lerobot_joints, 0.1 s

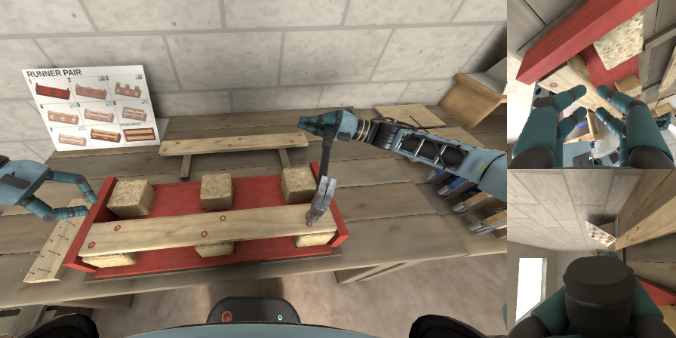R joints 87 56 -108 78 19 52 -118, 594 -160 183, 32 95 0, 2 -1 -100, 0, tips 19 20 129, 19 29 141, -19 10 140, -19 -11 139. L joints 83 106 -80 113 -53 88 -20, 329 375 152, 0 -56 -83, 89 -37 26, 13, tips 19 15 131, 19 -15 131, -19 -14 131, -19 14 131. Torso joints 632. Base. Head 0 50. Camera 130 0 515, 63 0 -77, 0 -100 0
{"right_j1.pos": 86.6, "right_j2.pos": 56.0, "right_j3.pos": -107.6, "right_j4.pos": 77.9, "right_j5.pos": 19.2, "right_j6.pos": 52.4, "right_j7.pos": -117.8, "right_grip.pos": 0, "right_thumb_x.pos": 18.6, "right_thumb_y.pos": 20.3, "right_thumb_z.pos": 128.7, "right_index_x.pos": 18.6, "right_index_y.pos": 29.0, "right_index_z.pos": 141.3, "right_middle_x.pos": -18.6, "right_middle_y.pos": 10.4, "right_middle_z.pos": 139.8, "right_ring_x.pos": -18.6, "right_ring_y.pos": -10.6, "right_ring_z.pos": 139.3, "left_j1.pos": 83.4, "left_j2.pos": 106.4, "left_j3.pos": -79.8, "left_j4.pos": 113.1, "left_j5.pos": -53.1, "left_j6.pos": 88.0, "left_j7.pos": -19.5, "left_grip.pos": 12, "left_thumb_x.pos": 18.5, "left_thumb_y.pos": 14.6, "left_thumb_z.pos": 131.0, "left_index_x.pos": 18.6, "left_index_y.pos": -14.6, "left_index_z.pos": 130.9, "left_middle_x.pos": -18.6, "left_middle_y.pos": -14.5, "left_middle_z.pos": 131.2, "left_ring_x.pos": -18.6, "left_ring_y.pos": 14.1, "left_ring_z.pos": 131.1, "t1.pos": 631.9, "forward.pos": 0.0, "left.pos": 0.0, "turn_left.pos": 0.0, "pan.pos": 0.1, "tilt.pos": 50.4}

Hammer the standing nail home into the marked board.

{"right_j1.pos": 88.9, "right_j2.pos": 57.2, "right_j3.pos": -108.8, "right_j4.pos": 77.9, "right_j5.pos": 18.7, "right_j6.pos": 52.4, "right_j7.pos": -111.3, "right_grip.pos": 0, "right_thumb_x.pos": 18.6, "right_thumb_y.pos": 54.3, "right_thumb_z.pos": 92.6, "right_index_x.pos": 18.6, "right_index_y.pos": -31.1, "right_index_z.pos": 118.3, "right_middle_x.pos": -18.6, "right_middle_y.pos": -0.5, "right_middle_z.pos": 137.2, "right_ring_x.pos": -18.6, "right_ring_y.pos": -10.5, "right_ring_z.pos": 139.3, "left_j1.pos": 80.6, "left_j2.pos": 108.6, "left_j3.pos": -79.9, "left_j4.pos": 103.8, "left_j5.pos": -54.9, "left_j6.pos": 91.7, "left_j7.pos": -20.2, "left_grip.pos": 12, "left_thumb_x.pos": 18.5, "left_thumb_y.pos": 14.2, "left_thumb_z.pos": 131.2, "left_index_x.pos": 18.6, "left_index_y.pos": -14.2, "left_index_z.pos": 131.0, "left_middle_x.pos": -18.6, "left_middle_y.pos": -15.0, "left_middle_z.pos": 131.6, "left_ring_x.pos": -18.6, "left_ring_y.pos": 14.7, "left_ring_z.pos": 131.6, "t1.pos": 632.1, "forward.pos": 0.1, "left.pos": 0.0, "turn_left.pos": 0.0, "pan.pos": 0.0, "tilt.pos": 50.4}
